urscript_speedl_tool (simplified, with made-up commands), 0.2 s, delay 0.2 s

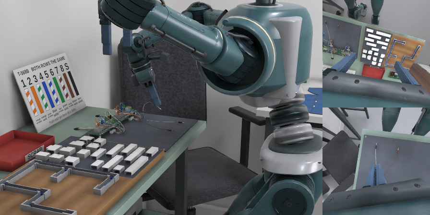R -11 501 1690, 39 92 -1, 0 -1 -100, 4. L -108 250 1339, 0 100 0, -35 0 -94, 110. Base. Camera 1376, 0 29 96, 100 -1 0

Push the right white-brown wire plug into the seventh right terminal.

right: speedl(in_tool([-0.056, -0.049, -0.026, 0.04, -0.66, -0.31]), a=5)
right: rq_move(255)
left: speedl(in_tool([0.000, 0.000, 0.000, 0.00, 0.00, 0.00]), a=5)
left: rq_move(0)
set_base([0.000, 0.000, 0.00])
